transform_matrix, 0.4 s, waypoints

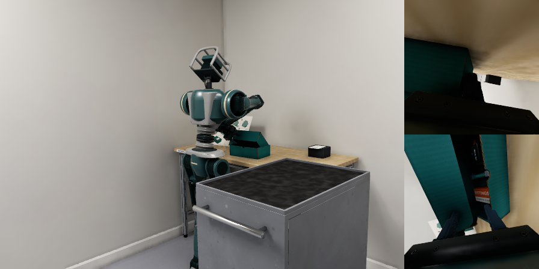R 366 86 136, 81 7 -58, -57 -6 -82, 57. L 535 124 50, -5 -89 -46, 100 -6 0, 0. Base. Camera -1395 -1621 533, 63 76 -14, 76 -64 -3
right matrix: 0.092 -0.573 0.814 0.366 -0.996 -0.057 0.072 0.086 0.005 -0.817 -0.576 0.136; gripper: 0.057
left matrix: 0.029 0.998 -0.049 0.535 0.462 -0.057 -0.885 0.124 -0.887 0.003 -0.462 0.050; gripper: 0.000
base: 0.000 0.000 0.000

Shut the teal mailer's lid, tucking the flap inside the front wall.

right matrix: 0.093 -0.678 0.729 0.355 -0.996 -0.068 0.064 0.085 0.006 -0.732 -0.681 0.104
left matrix: 0.030 0.998 -0.055 0.533 0.460 -0.063 -0.886 0.123 -0.887 0.001 -0.461 0.049
